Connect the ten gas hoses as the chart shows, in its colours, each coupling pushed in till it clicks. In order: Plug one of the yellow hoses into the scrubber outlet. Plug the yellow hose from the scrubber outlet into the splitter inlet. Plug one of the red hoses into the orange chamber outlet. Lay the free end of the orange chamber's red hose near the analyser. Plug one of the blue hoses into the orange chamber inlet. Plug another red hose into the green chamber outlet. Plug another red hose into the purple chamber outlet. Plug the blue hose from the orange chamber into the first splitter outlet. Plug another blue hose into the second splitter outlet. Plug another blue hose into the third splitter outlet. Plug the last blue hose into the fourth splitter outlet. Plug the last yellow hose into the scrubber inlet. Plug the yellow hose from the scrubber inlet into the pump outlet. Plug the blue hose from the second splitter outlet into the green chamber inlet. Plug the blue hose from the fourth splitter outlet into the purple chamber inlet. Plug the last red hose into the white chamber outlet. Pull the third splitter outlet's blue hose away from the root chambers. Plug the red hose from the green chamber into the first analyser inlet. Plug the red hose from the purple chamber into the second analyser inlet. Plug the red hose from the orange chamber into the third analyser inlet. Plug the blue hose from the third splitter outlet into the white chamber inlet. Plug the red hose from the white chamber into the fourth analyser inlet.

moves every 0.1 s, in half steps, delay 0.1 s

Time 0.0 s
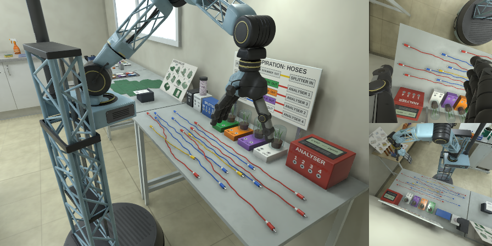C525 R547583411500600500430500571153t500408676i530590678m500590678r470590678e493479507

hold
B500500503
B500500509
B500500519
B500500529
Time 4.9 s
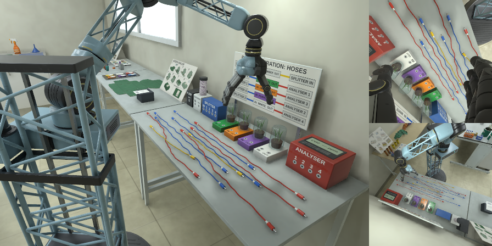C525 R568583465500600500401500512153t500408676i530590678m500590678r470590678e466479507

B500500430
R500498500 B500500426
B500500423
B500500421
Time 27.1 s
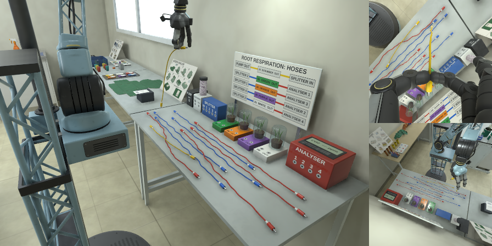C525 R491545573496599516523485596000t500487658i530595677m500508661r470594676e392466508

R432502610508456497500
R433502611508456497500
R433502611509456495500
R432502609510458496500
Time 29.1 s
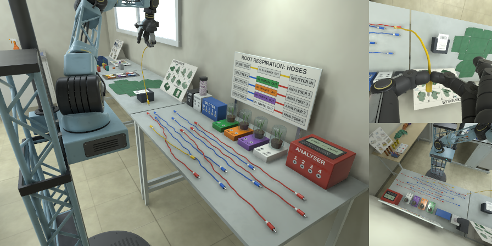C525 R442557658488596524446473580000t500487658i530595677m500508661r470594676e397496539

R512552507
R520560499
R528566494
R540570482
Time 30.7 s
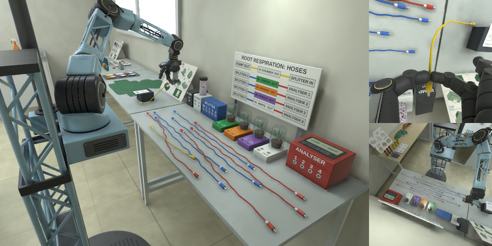C525 R481615635487596525447473580000t500487658i530595677m500508661r470594676e410506547

R557570460
R560570459
R558572459
R550572468
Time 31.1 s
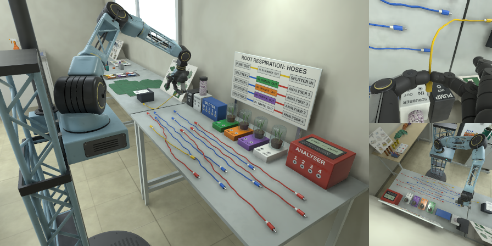C525 R493631627487596524446472580000t500487658i530595677m500508661r470594676e418512549

R542572476
R531570489
R520566497
R519560506
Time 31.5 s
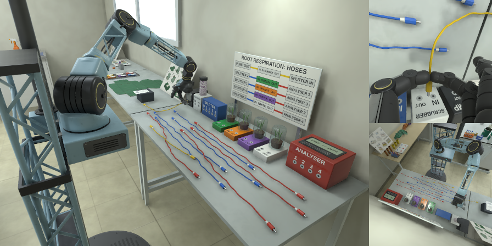C525 R501646624487596524447473580000t500487658i530595677m500508661r470594676e425520553

R520556510
R526542515
R534524518
R523510512
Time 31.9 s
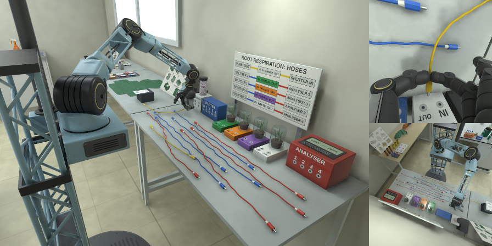C525 R506655627487596524447473580000t500487658i530595677m500508661r470594676e431529555

R511502505
hold
hold
hold
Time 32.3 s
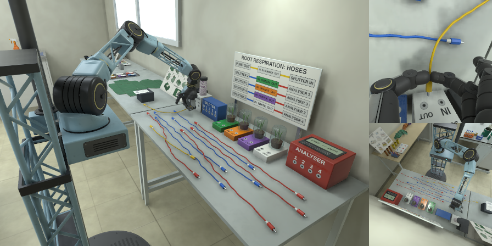C525 R507655627487596524447473580000t500487658i530595677m500508661r470594676e432530556

R504500500
R508498501
R512500503
R512500503
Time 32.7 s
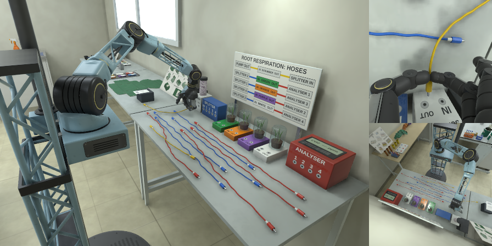C525 R509655628487596524447473580000t500487658i530595677m500508661r470594676e433531556

R512498503
R512498503
R512498503
R512500503
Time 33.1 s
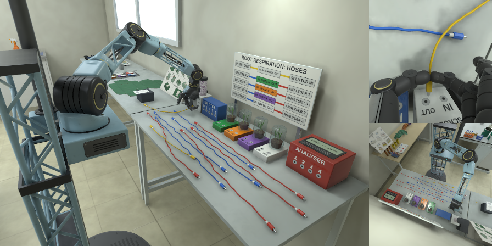C525 R511655628488596524447473580000t500487658i530595677m500508661r470594676e435532556

R512498503
R510498502
R510500502
R510500502
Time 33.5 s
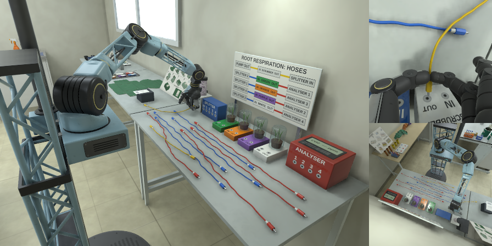C525 R513655629488596524447473580000t500487658i530595677m500508661r470594676e437533556

R512500503
R512500503
R511504505
R509506506
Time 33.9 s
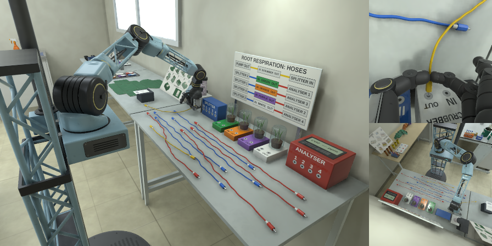C525 R516655630487596524447473580000t500487658i530595677m500508661r470594676e439535556

R506506507
R504504506
R505504504
R505504504
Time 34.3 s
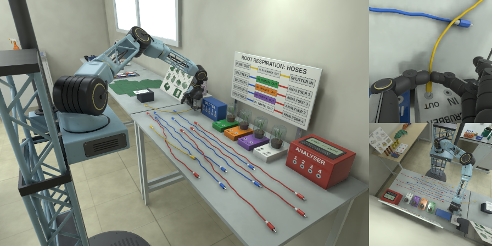C525 R517657631487596524447473580000t500487658i530595677m500508661r470594676e441537556

R505504504
R503504503
R503504503
R503504503
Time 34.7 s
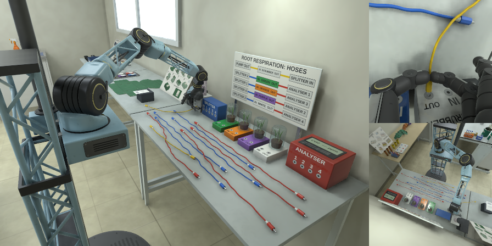C525 R518658632487596524447473580000t500487658i530595677m500508661r470594676e442539556

R506504502
R500500500
hold
R500496500
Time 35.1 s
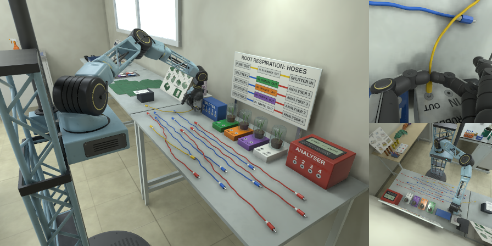C525 R518658632488596525447473580000t500487658i530595677m500508661r470594676e442539556

hold
hold
hold
hold
R503494499
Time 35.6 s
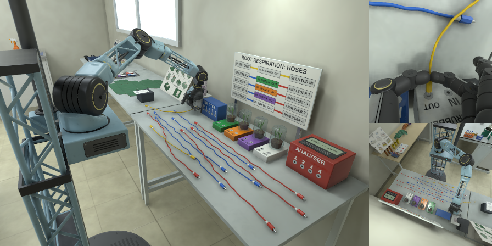C525 R518658632488596525447473580000t500487658i530595677m500508661r470594676e442539556

R504490502
R504486502
R506486502
R509488504
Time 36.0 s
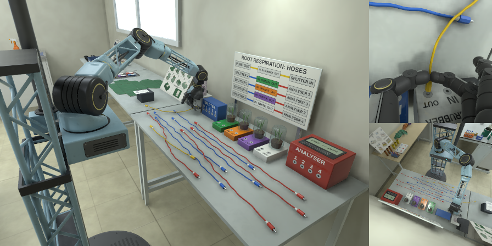C525 R518656633487596524447473580000t500487658i530595677m500508661r470594676e442538556

R511492505
hold
R506496502
R506494502
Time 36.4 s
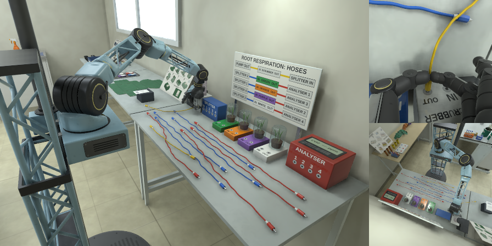C525 R518656633487596524447473580000t500487658i530595677m500508661r470594676e443539556

hold
hold
R510492502
R514490502
R518490503
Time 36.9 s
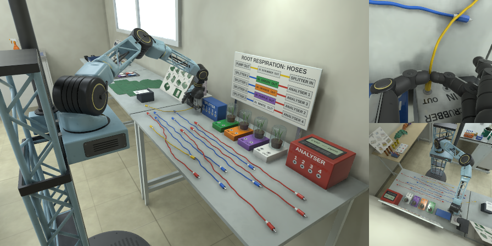C525 R519655633487596524447473580000t500487659i530595677m500508661r470594676e443539556

R521492506
R522494509
R520496508
R519494508
